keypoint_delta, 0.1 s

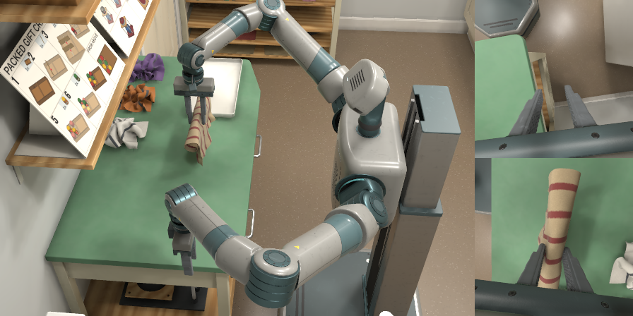R -159 1254 1518, 0 100 0, -100 0 10, 34. L -152 1298 947, 1 100 0, -11 0 -99, 44. Base. Camera 2195, -1 69 73, 100 2 0

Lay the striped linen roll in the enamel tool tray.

R499499547496501502505501501 L500500500 B500500500
